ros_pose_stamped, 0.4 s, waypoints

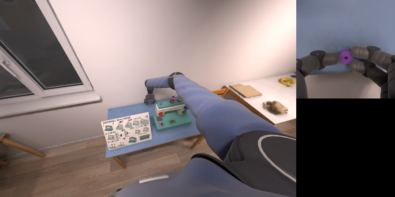R 955 -356 758, 3 -1 -100, 26 96 0, 17, tips 0 -22 158, 15 18 160, -15 17 160. Base. Head -20 45. Camera 136 -34 1744, 66 -24 -71, -34 -94 0
pose: {position: {x: 0.9550, y: -0.3561, z: 0.7584}, orientation: {x: 0.133, y: 0.991, z: -0.002, w: 0.016}}
gripper: {position: 0.0169}
thumb: {thumb_x: 0.0000, thumb_y: -0.0219, thumb_z: 0.1579}
index: {index_x: 0.0152, index_y: 0.0179, index_z: 0.1597}
middle: {middle_x: -0.0152, middle_y: 0.0172, middle_z: 0.1604}
base: {forward: 0.0000, left: 0.0000, turn_left: 0.000}
head: {pan: -0.349, tilt: 0.784}

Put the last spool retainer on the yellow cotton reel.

pose: {position: {x: 0.9034, y: -0.3858, z: 0.8926}, orientation: {x: 0.148, y: 0.989, z: -0.002, w: 0.014}}
gripper: {position: 0.0024}
thumb: {thumb_x: 0.0000, thumb_y: -0.0181, thumb_z: 0.1560}
index: {index_x: 0.0152, index_y: 0.0145, index_z: 0.1578}
middle: {middle_x: -0.0152, middle_y: 0.0114, middle_z: 0.1571}
